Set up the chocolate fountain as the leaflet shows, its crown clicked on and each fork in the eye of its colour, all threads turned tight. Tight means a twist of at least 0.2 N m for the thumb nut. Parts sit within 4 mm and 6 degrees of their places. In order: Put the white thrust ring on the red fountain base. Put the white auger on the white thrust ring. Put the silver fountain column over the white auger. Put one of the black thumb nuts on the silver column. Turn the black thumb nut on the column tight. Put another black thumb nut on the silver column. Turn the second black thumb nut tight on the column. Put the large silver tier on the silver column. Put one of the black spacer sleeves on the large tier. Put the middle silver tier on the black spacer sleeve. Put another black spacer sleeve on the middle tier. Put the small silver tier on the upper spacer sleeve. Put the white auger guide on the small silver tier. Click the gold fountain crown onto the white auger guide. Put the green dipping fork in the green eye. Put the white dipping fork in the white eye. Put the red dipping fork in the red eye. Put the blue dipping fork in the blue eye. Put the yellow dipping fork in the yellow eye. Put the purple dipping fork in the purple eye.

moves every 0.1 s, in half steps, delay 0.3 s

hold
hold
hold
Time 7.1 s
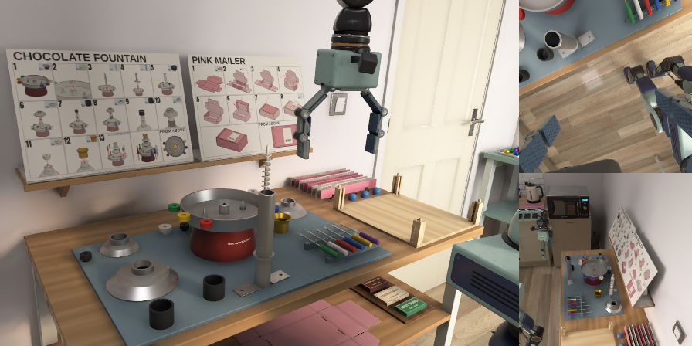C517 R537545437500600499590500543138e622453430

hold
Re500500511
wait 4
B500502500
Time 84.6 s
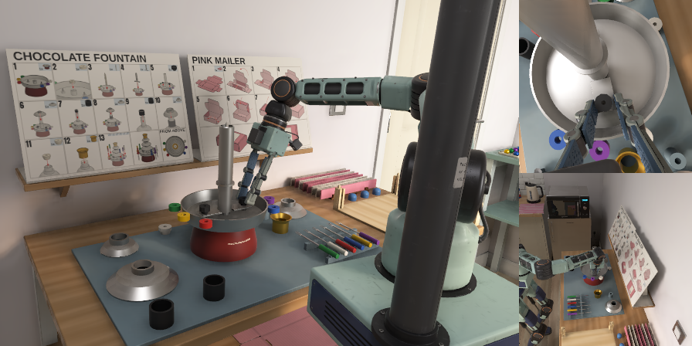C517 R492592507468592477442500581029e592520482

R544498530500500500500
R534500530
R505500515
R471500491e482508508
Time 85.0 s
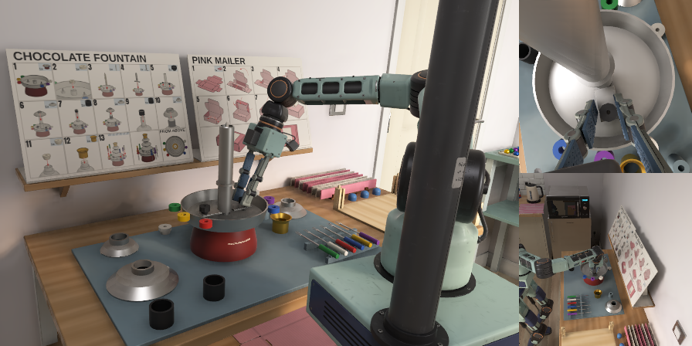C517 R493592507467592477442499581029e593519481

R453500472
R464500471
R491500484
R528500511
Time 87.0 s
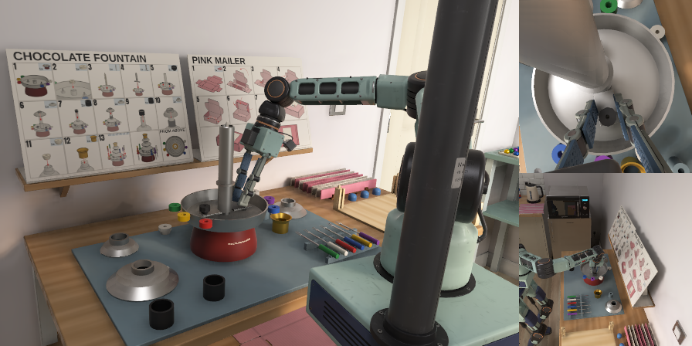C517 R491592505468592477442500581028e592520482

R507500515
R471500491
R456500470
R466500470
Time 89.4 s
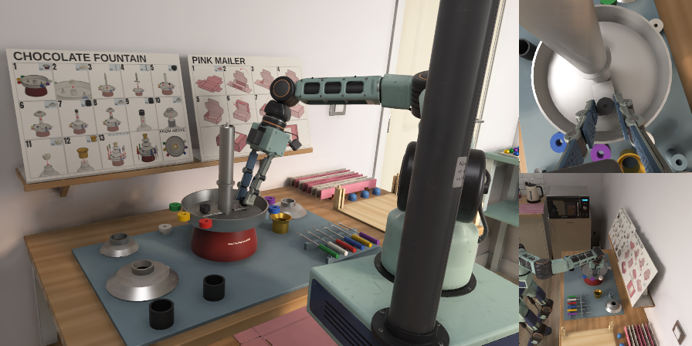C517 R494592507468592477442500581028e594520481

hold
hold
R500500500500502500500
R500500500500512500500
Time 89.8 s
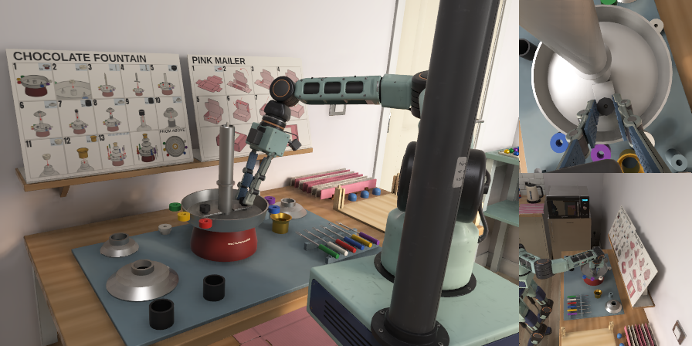C517 R494592507468592477442500581024e593520481

R500500500500524500500
R501500498500530500500e524488488
R501500498500530500500
R501500498500530500500
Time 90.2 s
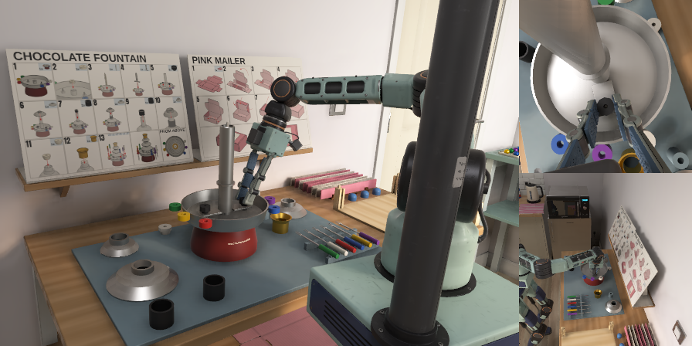C517 R494592507467592479446500584024e594519481

R501500498500532500500
R501500498500532500500
R501500498500532500500
R501500498500532500500
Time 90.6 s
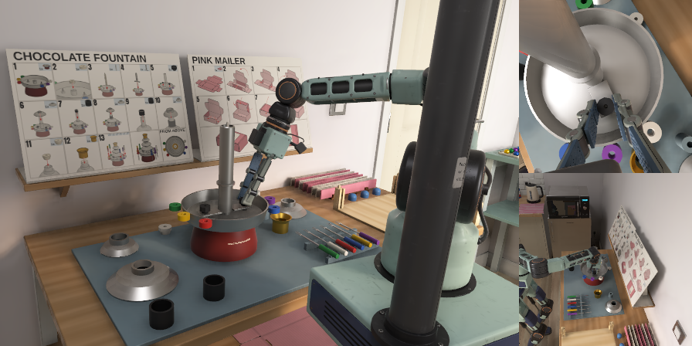C517 R494592507462592487467500594024e599515477

R501500498500532500500
R501500498498522499500
R500500500498514499500
hold
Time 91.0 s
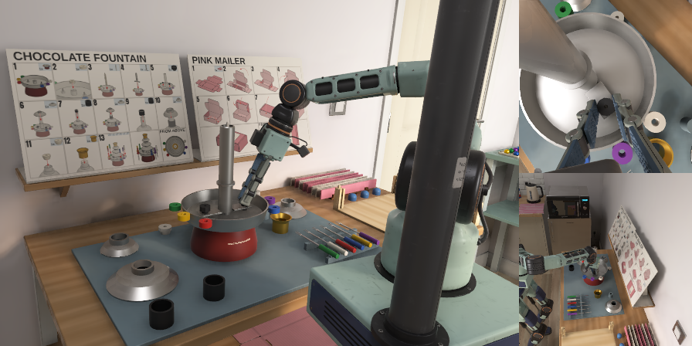C517 R494592507460592496488499599025e601508474

hold
R502500501498504499510
R502500501498502499508
hold
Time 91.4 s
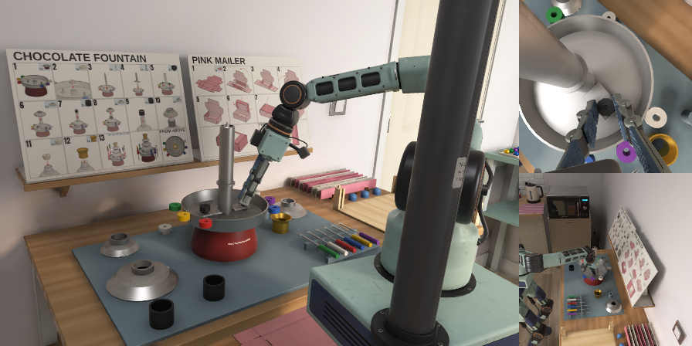C517 R494592507460592497492500600025e600507474

R500500500500502500500
hold
hold
hold
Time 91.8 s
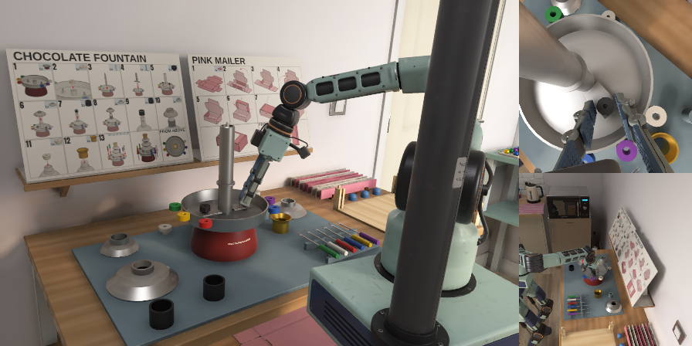C517 R495592507460592497493500600033e600507474

R506484500e508500497
R513466499500500500529e515492489
R519456488e520482482
R516454470500498500500
R508470434499496502500
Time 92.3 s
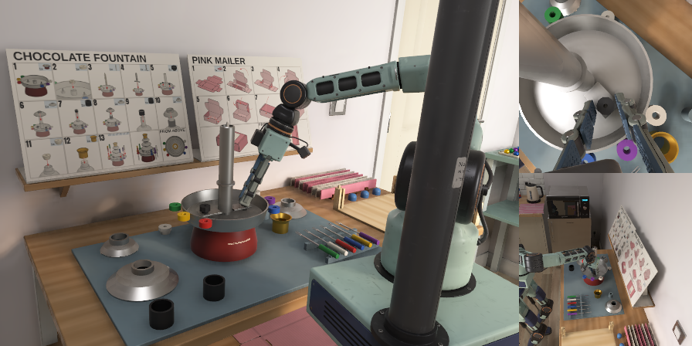C517 R495589507460592497494500600033e602506472

R493490399499494502500
R474496381499492502500e502468477
R455492380499492502500e481466488
R433486393499494502500e451464501
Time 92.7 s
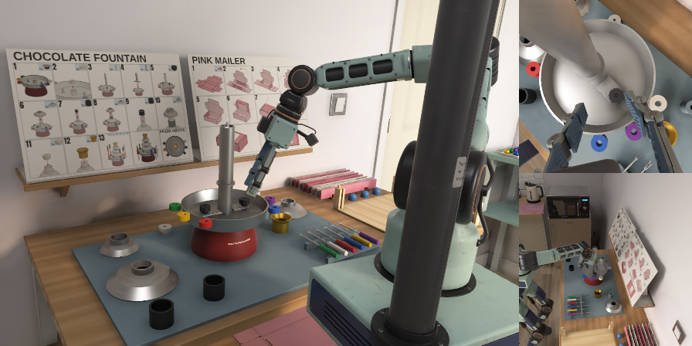C517 R498582496460591497492500600062e606499466

R410484410497494501500
R393496427497492501500
R383512441499490504500
R385534452498486506500e387518538
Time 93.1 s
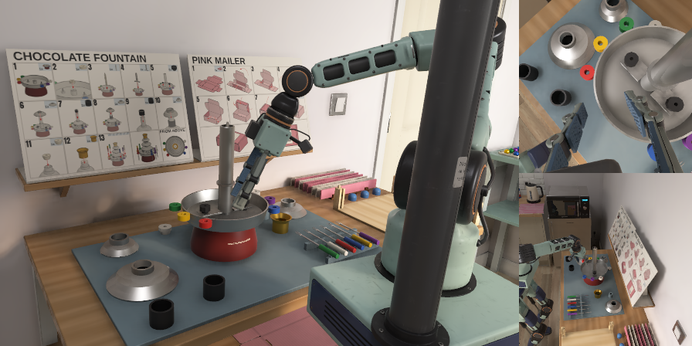C517 R487580472459591495488499599062e596491465

R392554459498486506500e392540542
R405570468498488506500
R426574476500490506500
R454560485500494504500
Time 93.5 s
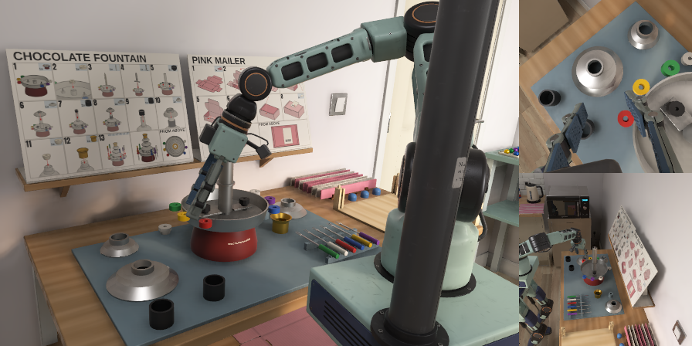C517 R465582461458590491480500598062e578490471

R479542494
R492526499
R497514501
R499506502
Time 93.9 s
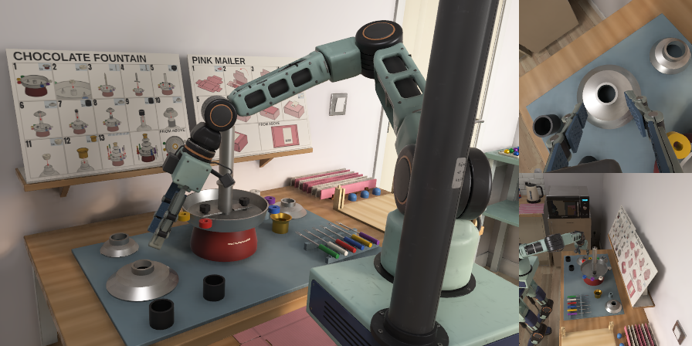C517 R449598455457589487473501596062e558499477

R500502500500498500500
hold
hold
R494512500
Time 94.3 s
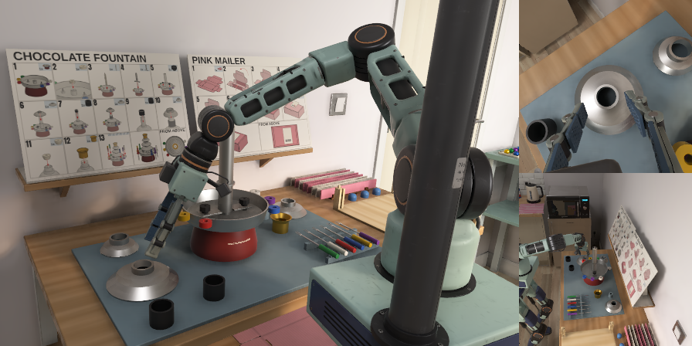C517 R448601455456589487473501596062e557500477

R486526497
R481536493e474520507
R483538494
R486532497
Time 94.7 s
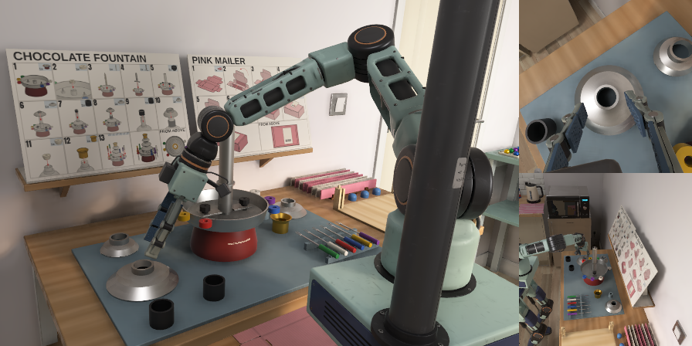C517 R447602455456589487472501596062e554501477

R488524498
R493512497
R496506499
hold
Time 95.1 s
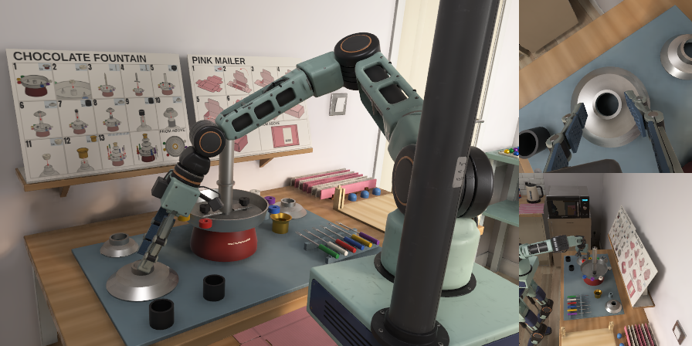C517 R443610453456589487472501596062e549505478

R500502500
R500502500500500500460
R500502500500500500460
R500500500500500500460
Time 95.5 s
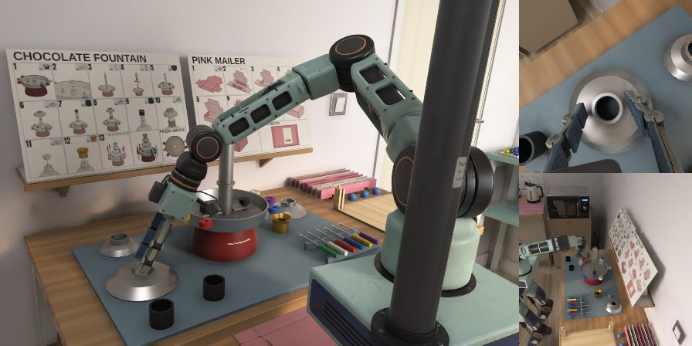C517 R443611453456589487472501596062e548506478

R500500500500500500460
R500500500500500500460
R500500500500500500490
R500500500500500500490
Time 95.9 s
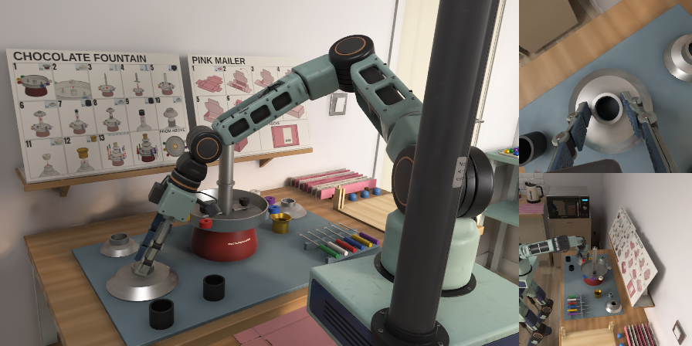C517 R443611453456589487472501596045e548506478

R500500500500500500490
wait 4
R500480500
R500458500
R501428498500502500500
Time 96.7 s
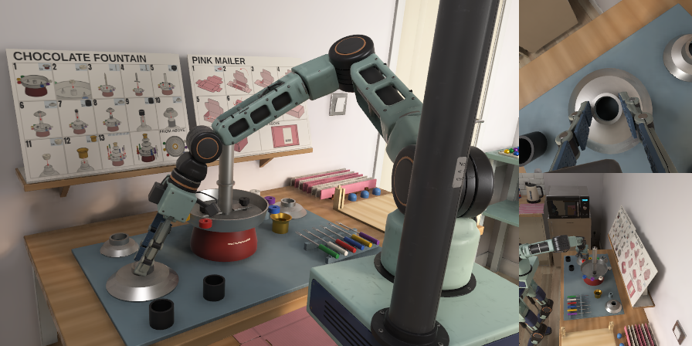C517 R443611453456589487473501596045e548506478

R503406499500506500500e532458484
R504384500500510500500e538450478
R506374500499512502500e539444470
R509368505500514500500e541442466
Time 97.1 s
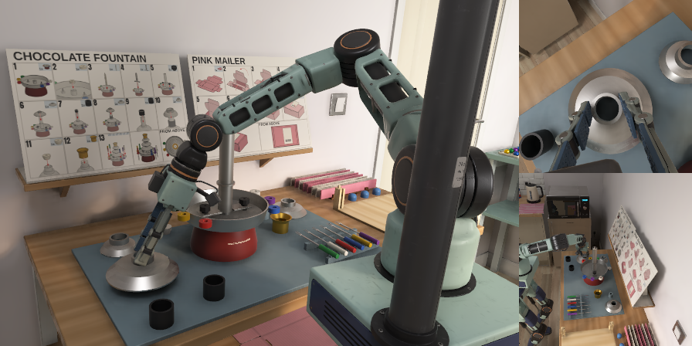C517 R443603453456589487473501596045e551501477

R510368512500514500500e538450467
R512370524500514500500e537458469
R516374536498516499500e534464472
R521380551499516497500e532474478
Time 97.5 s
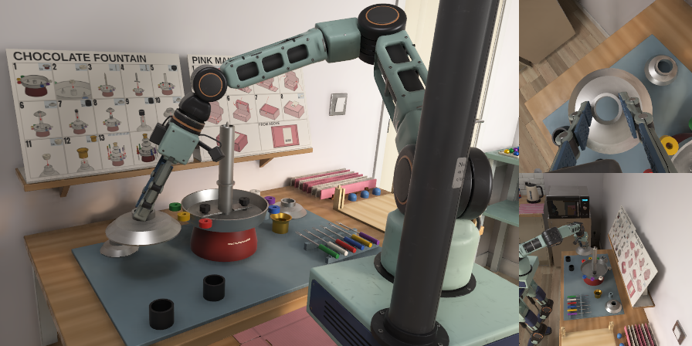C517 R444577454455589492482500598045e559489470

R526390568501514498500
R535406582500514500500
R548416593500516500500
R563428592500518500500e542494490
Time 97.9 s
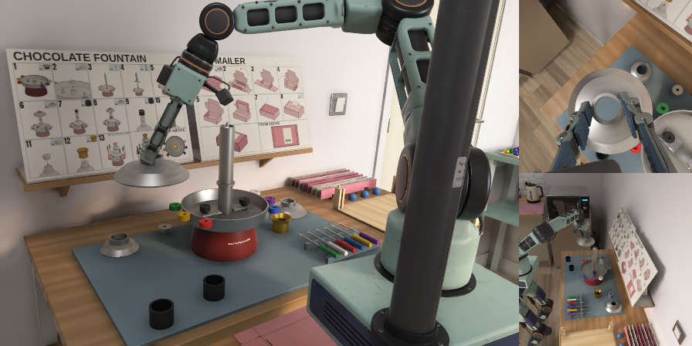C517 R448550461456590496493500600045e567482464

R576436589500520500500e549494489
R588444583502522501500e560492482
R593456576502522501500e564494479
R585482564501520503500
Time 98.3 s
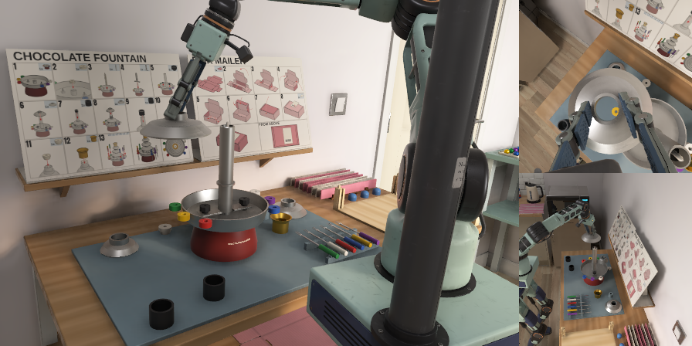C517 R460529482456590502506501600045e577479461

R567510549499516502500
R539540528500510500500
R517556511
R504552501
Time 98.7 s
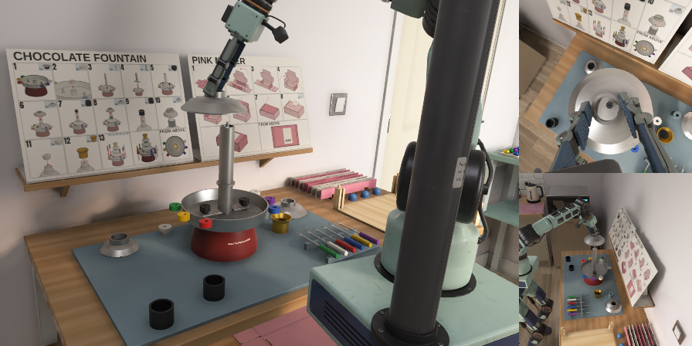C517 R477522496455589509520500598045e588479458

R500538500
R500522500
R502512501e504508506
R502506501
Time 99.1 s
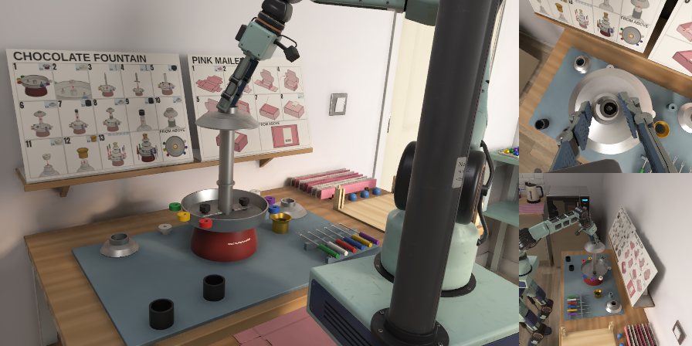C517 R482533499456589511524500597045e594481458

hold
hold
hold
hold
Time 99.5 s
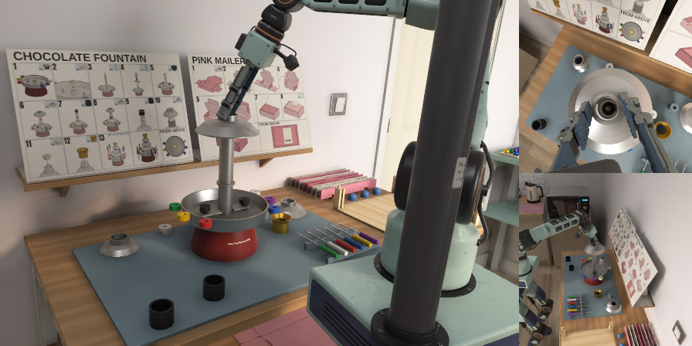C517 R483536499456589511524500597045e594482458

R500506500
R500512500
R500514500
R501512498
R501512498
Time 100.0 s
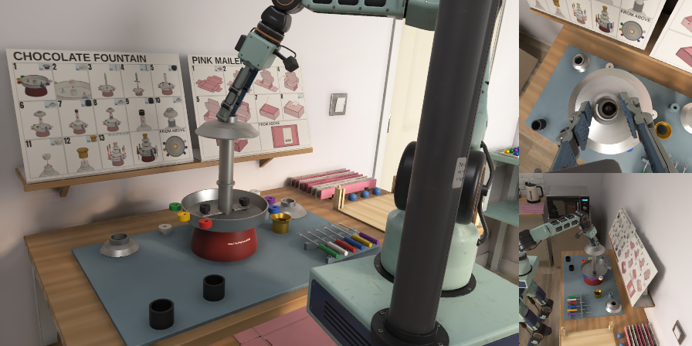C517 R482537499456589511524500597045e594482459

R500516500
R500532500
R500552500
R500566500e505518515
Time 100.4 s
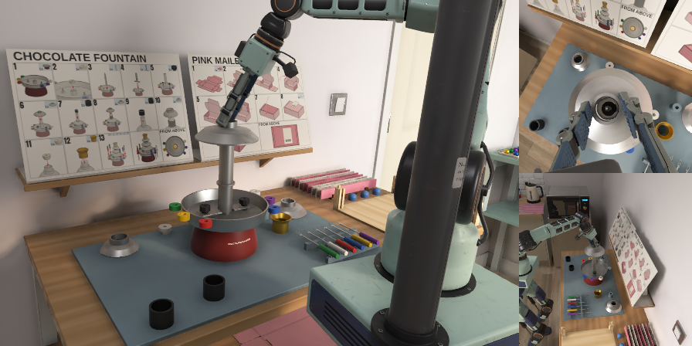C517 R482541499456589511524500597045e595482459

R502570501e504520517
R500570500e503518516
R501570498e499516515
R501568498e497516514
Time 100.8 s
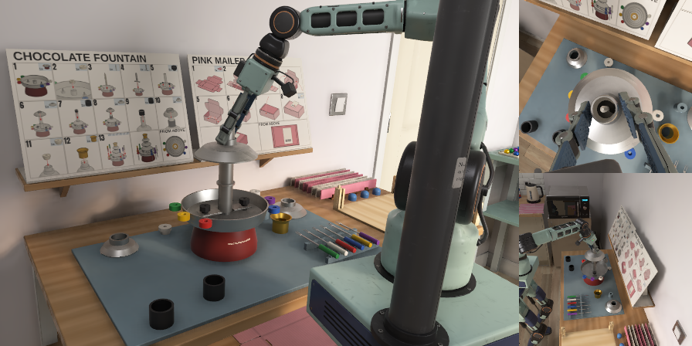C517 R482552499456589511524500597045e595485461

R500562500
R500544500
R500528500
R503514499
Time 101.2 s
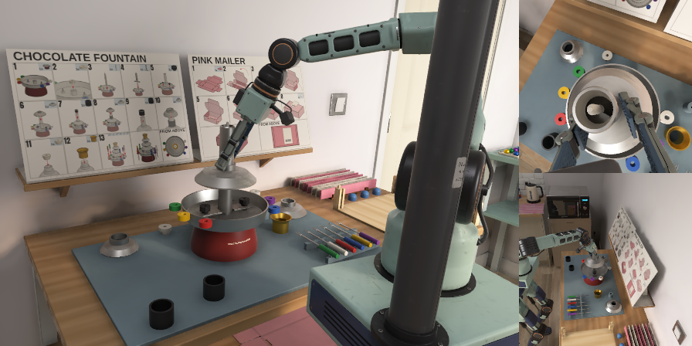C517 R482567499456589510524500597045e595488464

R503508499
R500504500
R500502500500500500518
hold
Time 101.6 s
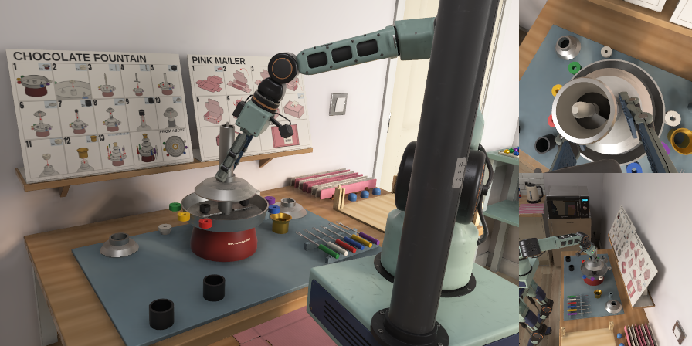C517 R482573499456589510524500597045e595490465

hold
hold
hold
hold
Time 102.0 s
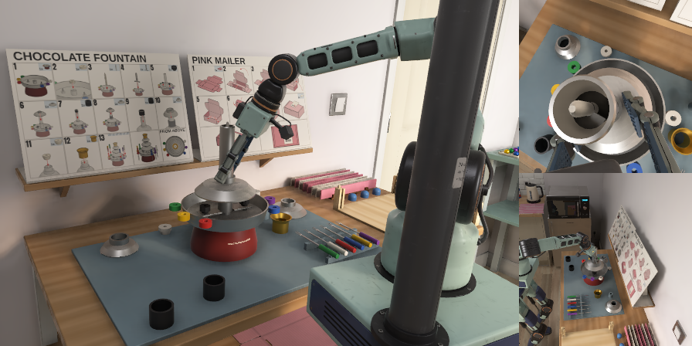C517 R482574499456589511524500597061e595490466

R514492497
R529482492
R542476484
R543476476499502497497
R533482457497504490497e516476470
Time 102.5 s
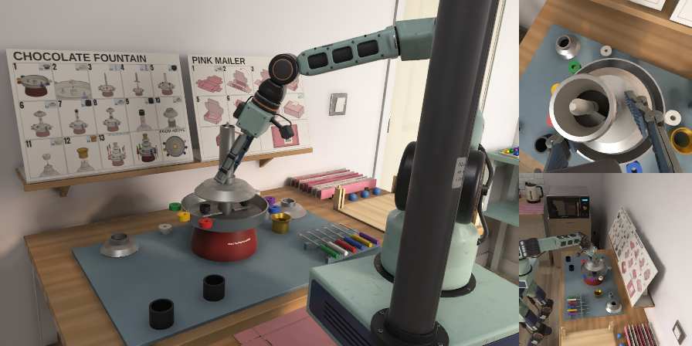C517 R484572498456589511524500597063e598489463

R513494437495504485500
R484514413493506480500
R458532396493508478500
R447542390496508481500
